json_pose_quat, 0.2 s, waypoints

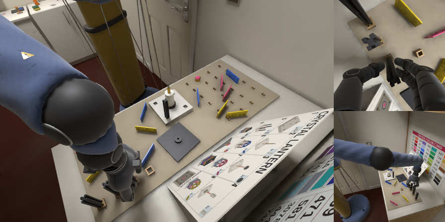R 752 -654 954, -6 3 -100, -64 76 7, 23, tips 0 -23 176, 15 22 178, -15 22 178. Base. Camera 952 -676 1472, -41 45 -79, 80 60 -7
{"arm": {"position": [0.752, -0.654, 0.954], "rotation": [0.024, 0.342, -0.939, -0.027], "gripper": 0.023, "thumb": [0.000, -0.023, 0.176], "index": [0.015, 0.022, 0.178], "middle": [-0.015, 0.022, 0.178]}, "base": [0.000, 0.000, 0.000]}

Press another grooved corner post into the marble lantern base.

{"arm": {"position": [0.753, -0.655, 0.944], "rotation": [0.022, 0.342, -0.939, -0.025], "gripper": 0.022, "thumb": [0.000, -0.024, 0.176], "index": [0.015, 0.023, 0.178], "middle": [-0.015, 0.023, 0.178]}}
